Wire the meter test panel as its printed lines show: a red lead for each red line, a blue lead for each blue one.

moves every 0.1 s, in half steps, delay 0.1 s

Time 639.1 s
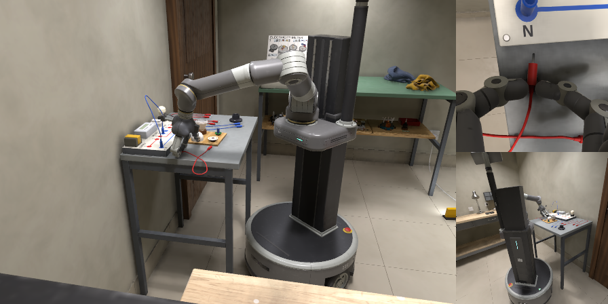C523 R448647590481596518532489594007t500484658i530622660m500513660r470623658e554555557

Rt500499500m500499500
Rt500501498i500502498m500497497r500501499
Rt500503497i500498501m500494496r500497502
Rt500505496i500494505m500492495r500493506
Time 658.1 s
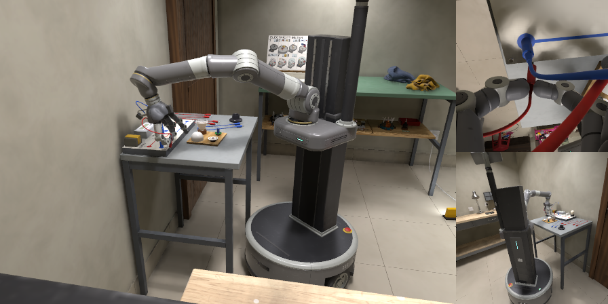C523 R438635592531595503529488595004t500485658i530595676m500512660r470595676e515558585

R483498505
hold
R497500500
hold
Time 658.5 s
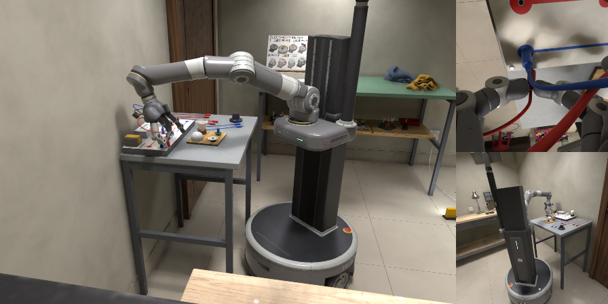C523 R435635593531595503529488595004t500485658i530595676m500512660r470595676e512560588

hold
hold
hold
R503496500t500514492m500479487
R504492499t500515491m500478486
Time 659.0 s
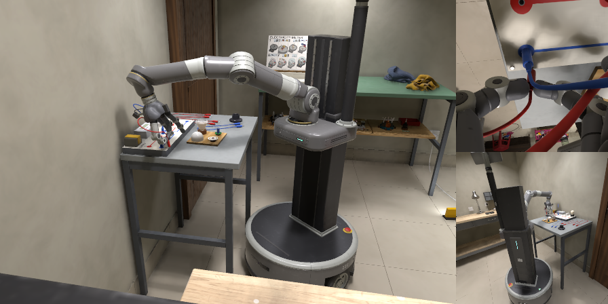C523 R435635593531595503529488595004t500485658i530595676m500512660r470595676e512560588

R504486499m500477485
R503478500t500515490
R500460500
R497444500
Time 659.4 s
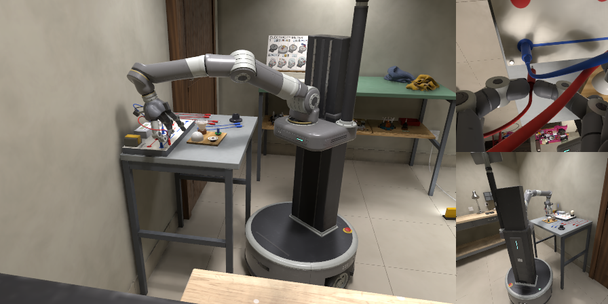C523 R435632593531595503529488595004t500485659i530595676m500512661r470595676e513558588

R493438501500506500500
R486442502500514503500
R470456506498528507500
R457472510498540510500
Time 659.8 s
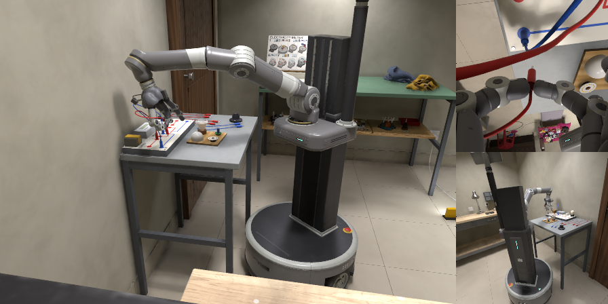C523 R433617593529596500537489592004t500485659i530595676m500512661r470595676e511555594

R443494513496552510500
R436510511493560513500
R443530513493554510500
R454544510493544507500
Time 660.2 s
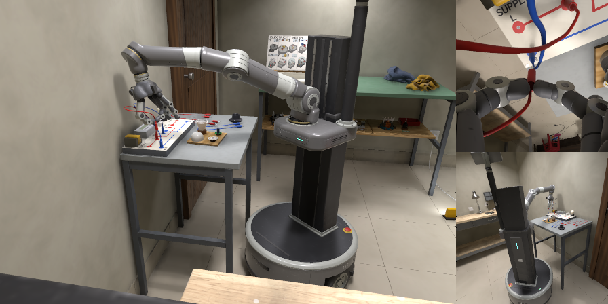C523 R421616595520597489567494574004t500485659i530595676m500512661r470595676e506559598

R467552506494530506500
R483552502496516504500
R494538500e500518483
R499524501501502501500
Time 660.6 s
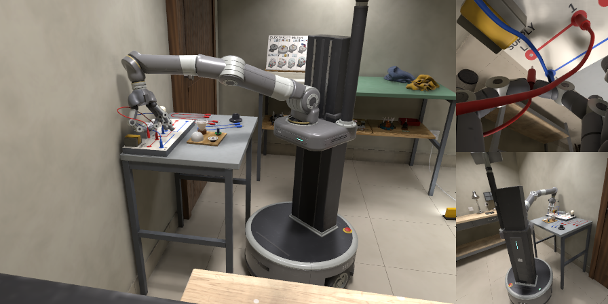C523 R414627597513597481583499556004t500485659i530595676m500512661r470595676e503565599

R500510500
hold
hold
R501504501497500503500t500519487m500471479
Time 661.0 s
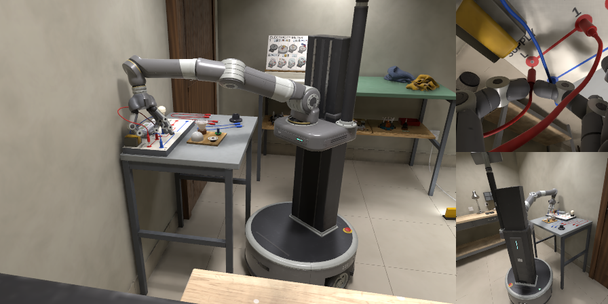C523 R414630597513597482584500555004t500485659i530595676m500512661r470595676e503567597

R500506503496500504500t500520486m500470478
R500506503496500504500m500469477
R500506503497500503500t500521486
R501508501
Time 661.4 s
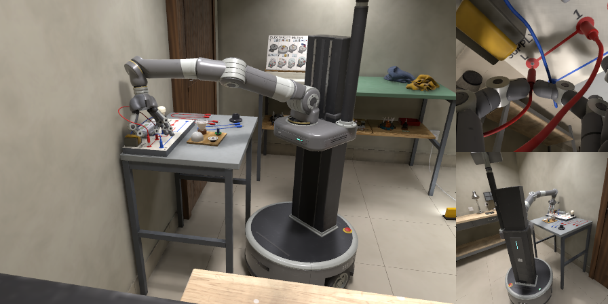C523 R414631597510597479584503555004t500485659i530595676m500512661r470595676e504566596

R500508500
R500510500
R500508500
R500506500
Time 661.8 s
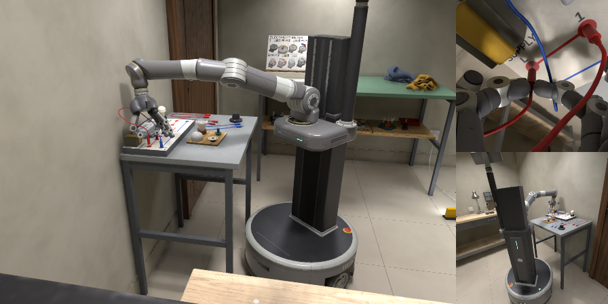C523 R414633598510597479584504555003t500485659i530595676m500512661r470595676e504566595

R500504500
hold
hold
R500508500
R500512500500500497500
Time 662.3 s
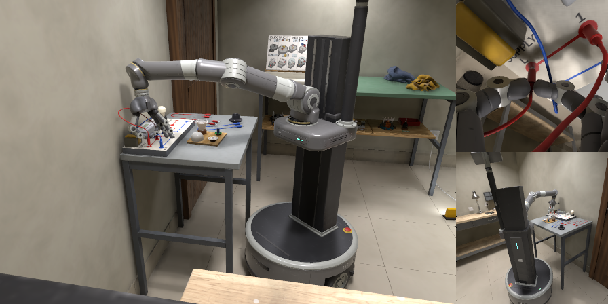C523 R414633598510597479583504555003t500485659i530595676m500512661r470595676e504566595

R500516500502500496500
R500518500503500497500
R500520500503500497500
R500520500502500496500
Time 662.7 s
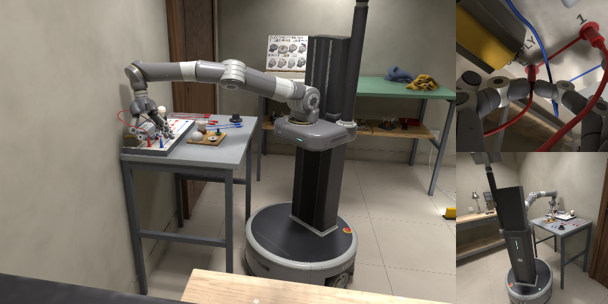C523 R414635597511597479583502555003t500485659i530595676m500512661r470595676e503568595

R501522501
R500526500
R500526500501500499500
hold
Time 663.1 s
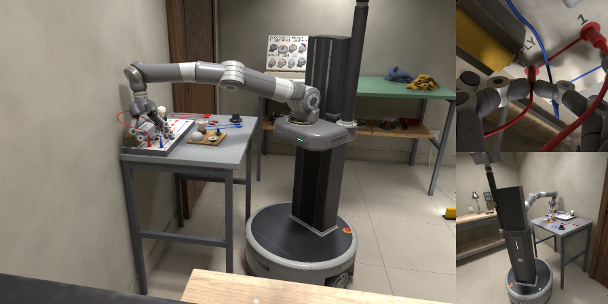C523 R414636597512597480583501555004t500485659i530595676m500512661r470595676e502569596

hold
R500512500t500519487i500502499m500471480r500503499
R499500499500500500500t500509493i500514493m500484490r500514493
R499498499t500497498i500520488m500501497r500517491
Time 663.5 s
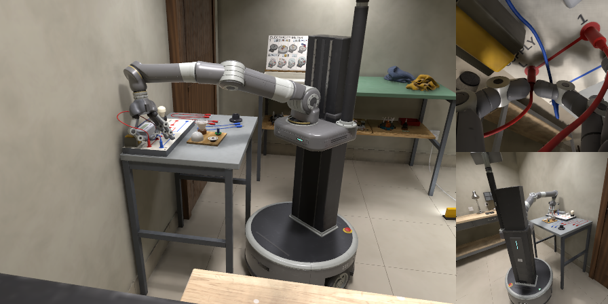C523 R414636597513597480583501555004t500485659i530596676m500512661r470597675e503568596

Rt500493500i500519488m500507500r500520487
R499488499t500492500i500515489m500509500r500516489
R500476500t500494500i500511491r500513490
R501458501t500498499i500507494m500503500
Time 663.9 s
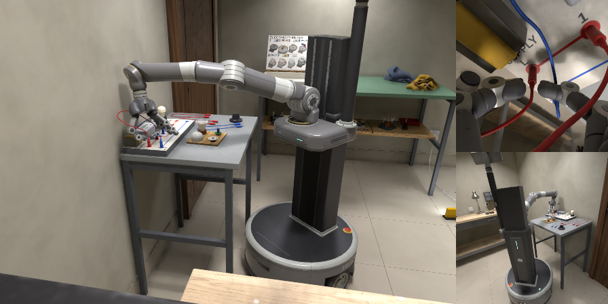C523 R414633597512597480583501555018t500479658i530621660m500519660r470622660e503567597

R500444500m500501500
R500428500
R500422500m500499500
R503432503500498500500t500500501
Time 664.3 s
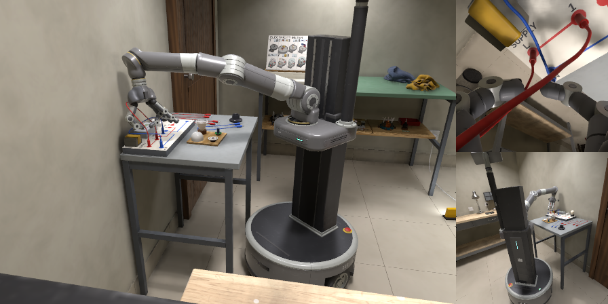C523 R414620597512597480583501555019t500478657i530625657m500520660r470624658e503563600

R504450507499492501500
R511468514496480504500
R519476529493466507500
R530480546491450511500
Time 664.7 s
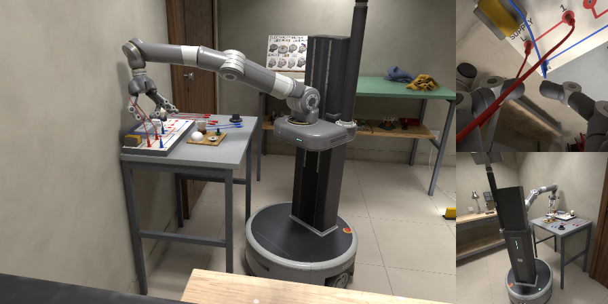C523 R416612601513597480574504567017t500479659i530625657m500519660r470624658e505557604

R537490562491438514500t500499499
R542498568491432514500e534446507
R544500569493428513500
R545502570493426513500
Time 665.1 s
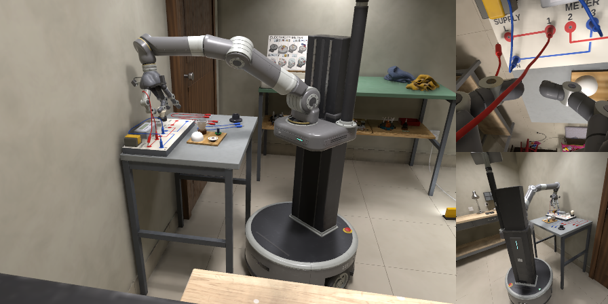C523 R424610614512597480538514592018t500478658i530625657m500519660r470624658e511548605

R546500572491426514500
R545500573491426514500
R543498572491426514500t500501500
R543498572491426514500
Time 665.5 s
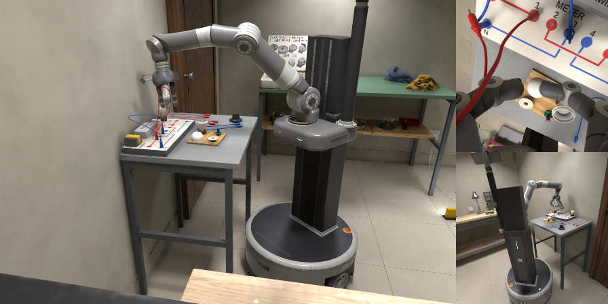C523 R435611632513597480472523593018t500478658i530625657m500519660r470624658e520533615

R545500570493426513500
R545500570493426513500
R543498572490426512500
R543498572490426512500
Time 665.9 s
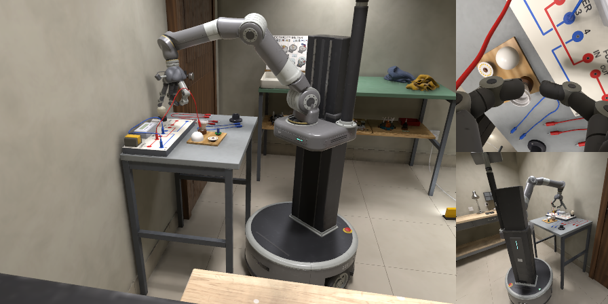C523 R444611645514597481428523566017t500479658i530625657m500519660r470624658e525527622

R543500572490426512500
R545500570490426512500
R543500572490428512500e522484535
R543500572491428514500e522486532
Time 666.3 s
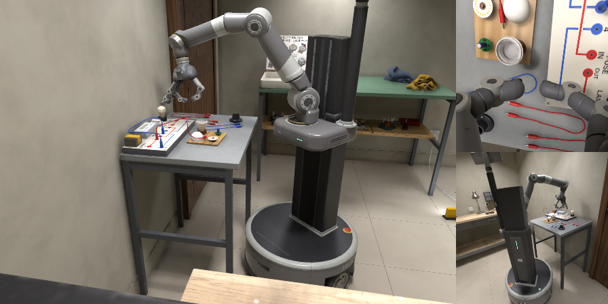C523 R454611662514597481402517514017t500479658i530625657m500519660r470624658e531522633

R544502569491426514500
R545512570490426512500
R543526572490426512500
R543546572490426512500
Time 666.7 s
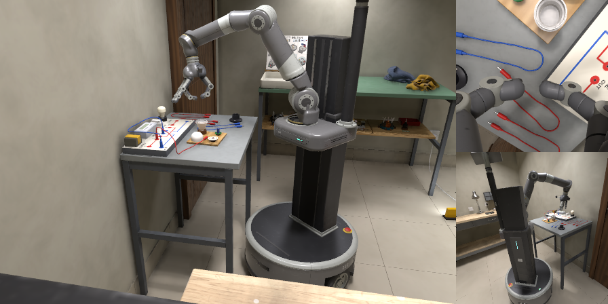C523 R465613677514597481410505458017t500479658i530625657m500519660r470624658e536519641

R543560572490426512500
R539572567490430512500
R537578562491438511500
R531572547494450508500
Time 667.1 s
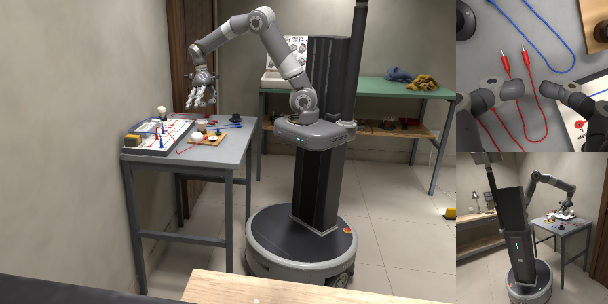C523 R474627693515597481446492416017t500479658i530625657m500519660r470624658e536520650

R522558535496464507500
R511538517498480504500
R504522507501492501500
R501510501
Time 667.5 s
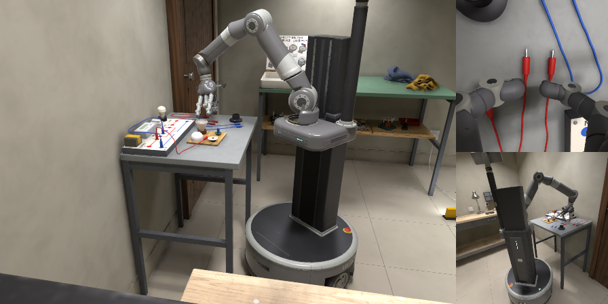C523 R478638699516597482467487406017t500479658i530625657m500519660r470624658e533523656

hold
hold
hold
R501510499
R501522499501502499500
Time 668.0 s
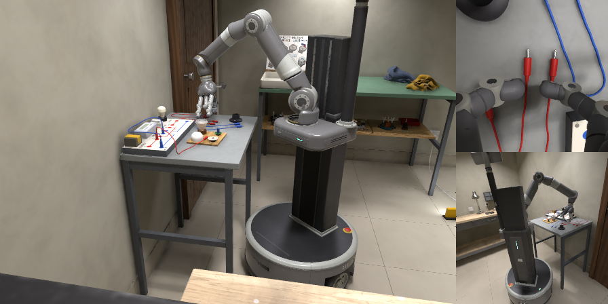C523 R478639699516597482468488406017t500479658i530625657m500519660r470624658e532523656

R500526500504502499500
R501526501504500499500
R501524501
R500522500
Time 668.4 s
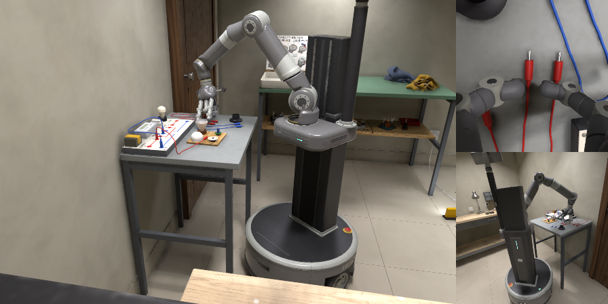C523 R478645699517597484467490406017t500479658i530625657m500519660r470624658e530525656

R500518500
R500512500
R500506500
hold
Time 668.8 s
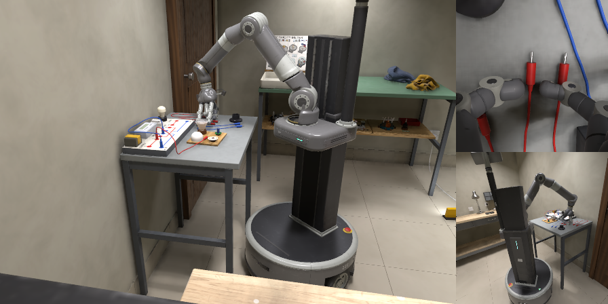C523 R478649700517597484467491406017t500479658i530625657m500519660r470624658e529526657

hold
Rt500504500m500496500
Rm500495500
Rt500504500m500495500
Rt500504500m500495500
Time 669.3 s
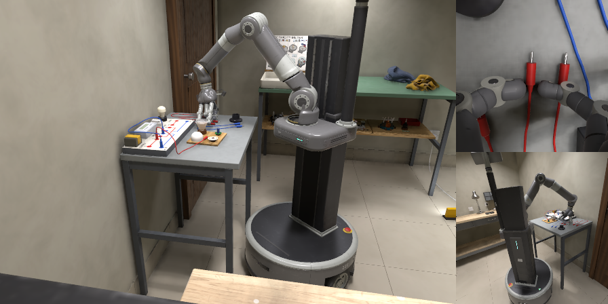C523 R478649700517597484467491406012t500481658i530625657m500516660r470624658e529526657

Rm500495500
Rt500504500m500495500
Rt500499500m500499500
Rt500501499i500498502m500497498r500499500
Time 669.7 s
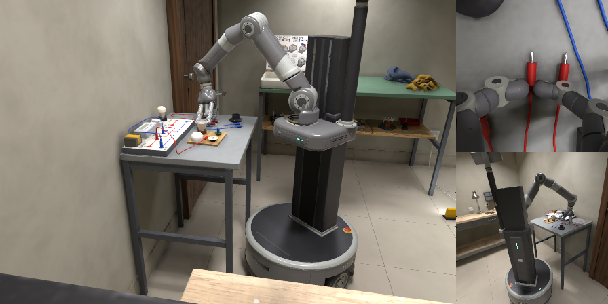C523 R478649700517597484467491406005t500484658i530625657m500512661r470624658e529526657

Rt500502498i500495504m500495497r500497503
Rt500503498i500494505m500495497r500496504
Rt500504498i500494505m500494497r500496503
Ri500492506m500493497r500495504
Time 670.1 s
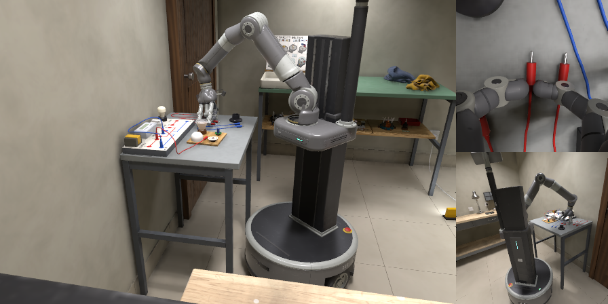C523 R478649700517597484467491406004t500484658i530620661m500511660r470620661e529526657

Rt500505497i500492506m500492496r500496503
Ri500492506r500497502
Rt500506497i500492505m500491495r500497502
Ri500493504m500490495
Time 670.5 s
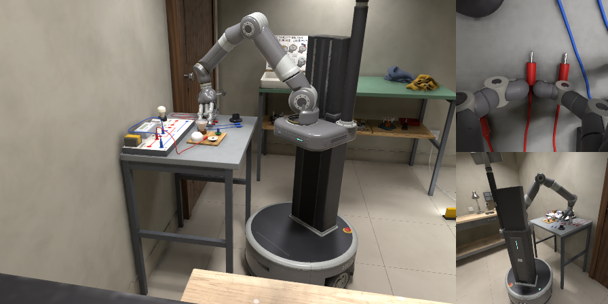C523 R478649700517597484467491406004t500484658i530612667m500511660r470611668e529526657

R500492500501502499500t500507496m500489494r500501499
R501482499501506499500i500496502m500488494r500502498
R499464496504516496500t500508496i500496502m500488493
R496446493507528493500m500487492
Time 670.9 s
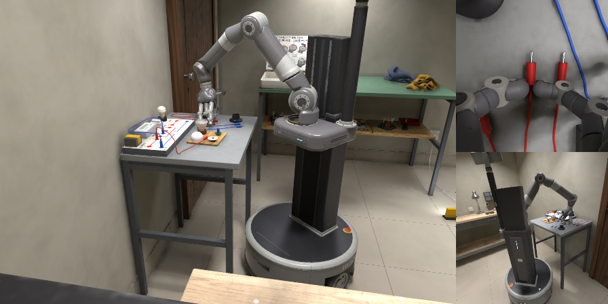C523 R478647699517597484465491407004t500484658i530604672m500511660r470606671e529525656

R492432488512542492500t500509495i500497501m500486492
R492424486514554489500i500497501r500505497
R489434483516564488500t500510494i500497502m500485491
R489450483517568486500i500497502m500484490r500503498e495496466
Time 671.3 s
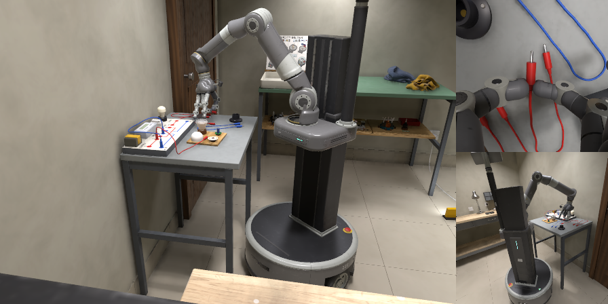C523 R477633697518597487438501422004t500484658i530600674m500511660r470606672e533521650

R489470483517568486500e488502467
R491486481519568488500i500497501e485506470
R489494483519570488500
R489498483520570489500
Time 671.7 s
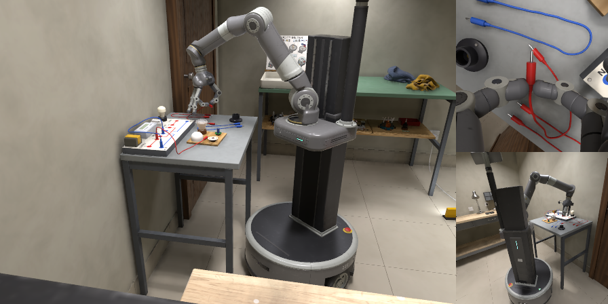C523 R475625693521597490408517466004t500484658i530597676m500511660r470607671e532521643

R489502483520568489500
R491502481521568491500
R488500481521568491500
R488498481523568492500
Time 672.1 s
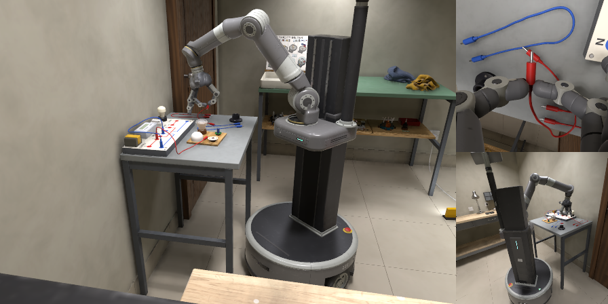C523 R472625690525597493406526521004t500484658i530595676m500511660r470606671e528524637

R489500483523568492500
R491502481523568492500
R489502483524568494500
R489502483526568495500e477526456
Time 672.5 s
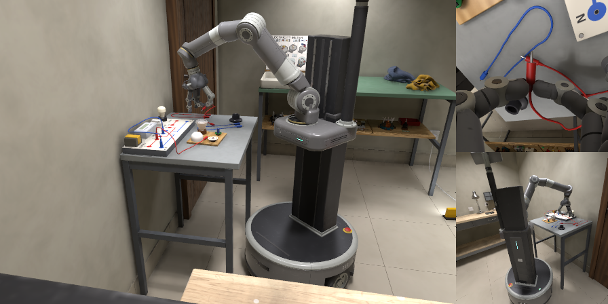C523 R470625686528596496433523570004t500484658i530595676m500511660r470606671e523527629

R491506481526566495500
R489518480526566495500
R491534484524564496500
R492546486523558498500
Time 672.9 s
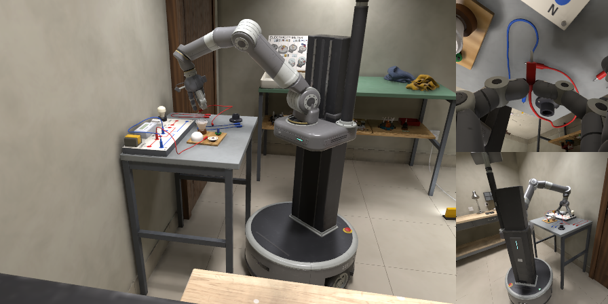C523 R467627682531595499479508597004t500484658i530595676m500511660r470606671e517534620

R492550488520546498500
R495548491514534498500
R497536494507520499500
R500522500503508500500
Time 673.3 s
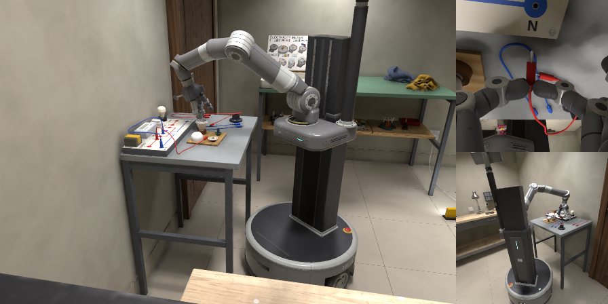C523 R466637679534594501516493599004t500484658i530595676m500511660r470606671e511544613

R500510500501502501500
hold
hold
hold
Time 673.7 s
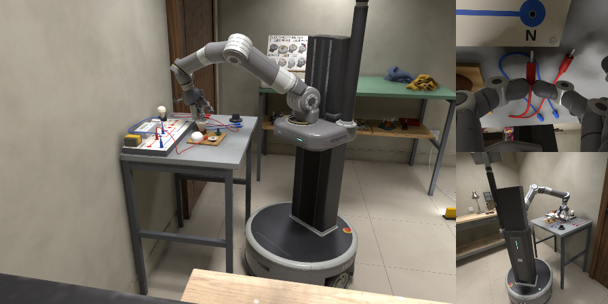C523 R466640679534594502520491598004t500484658i530595676m500511660r470606671e509546612

hold
R497498503500502500500
R491498505
R487498507
R484498504
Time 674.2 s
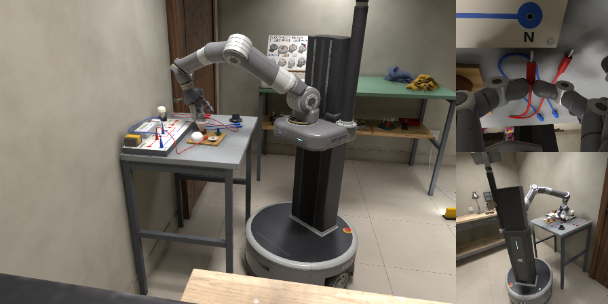C523 R465640679534594501520491598004t500484658i530595676m500511660r470606671e509546612

R482490501
R482482501
R479480501
R476482504
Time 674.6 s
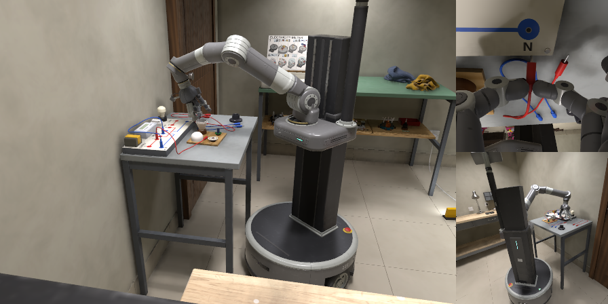C523 R460637680534594501520491598004t500484659i530595676m500511660r470606671e507547615

R473486504
R472490505
R476496504
R483500502
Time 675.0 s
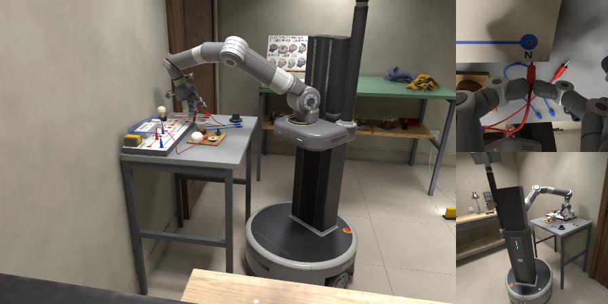C523 R455635681534594501520491598004t500484659i530595676m500511660r470606671e505549618

R491500503
hold
hold
R501496499t500512493m500481489
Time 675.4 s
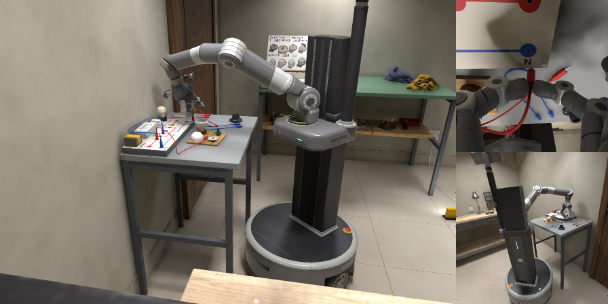C523 R453635682534594501520491598004t500484659i530595676m500511660r470606671e504550619

R504492499t500515491m500478486r500502499
R504486499i500499500m500477485
R501480499t500516490
R499466499
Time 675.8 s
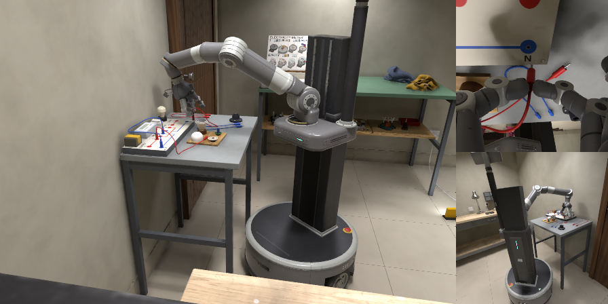C523 R453633681534594501520491598004t500484659i530595676m500511661r470607671e505549619

R496450501501502501500e508488503
R482430501501510504500e504490513
R465420498500518506500
R446420490501528507500
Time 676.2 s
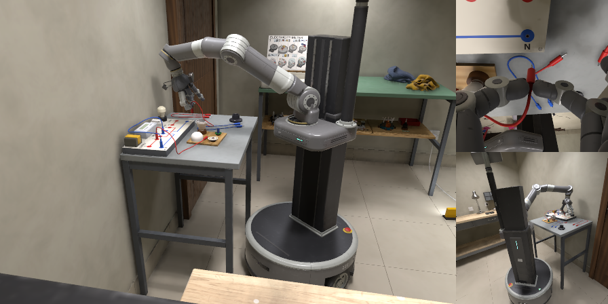C523 R451622681532595501524491597004t500484659i530594676m500511661r470608670e507546620

R434428480501538510500
R427444459498548513500
R429464440497554514500
R442496431497550511500
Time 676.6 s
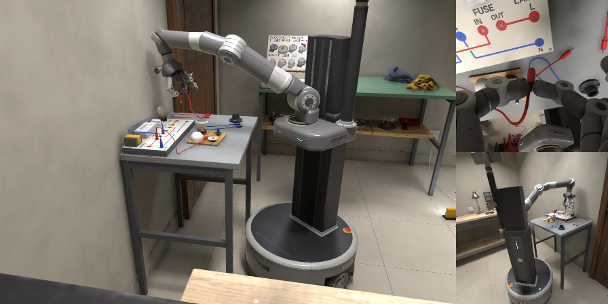C523 R437606676524597494551493586004t500484659i530594676m500511661r470608670e504548628

R459524428497542508500
R475546441498530507500
R485560459497520506500
R493570479497510503500e491532459
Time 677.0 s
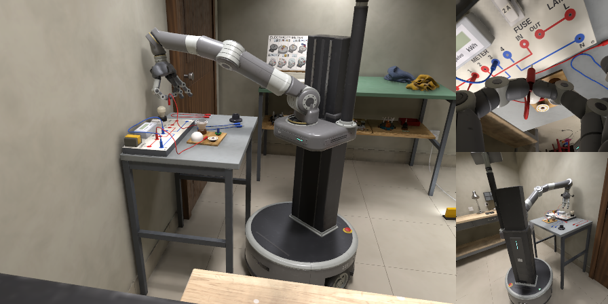C523 R427610661514598487575498566004t500484659i530594676m500511661r470608670e502553621

R499572493
R501564499
R501550501
R500532500
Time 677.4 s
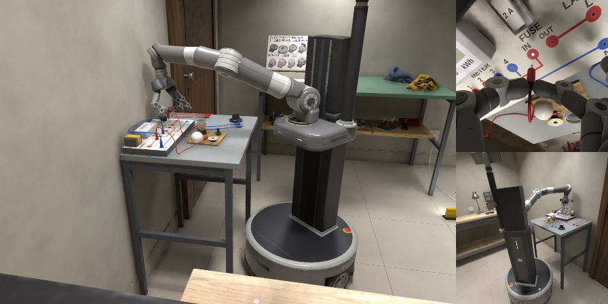C523 R426625658512598485578500562004t500484659i530594676m500511661r470608670e500559614

R500520500
R500508500
R500502500
hold
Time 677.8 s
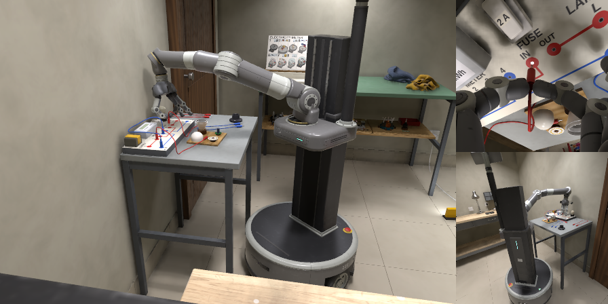C523 R426630659512598485578500562004t500484659i530594676m500511661r470608670e499562613

hold
R501502501499502501500t500518488m500473481
R504504502t500520486m500470477
R503504500497500500500t500521486m500469477
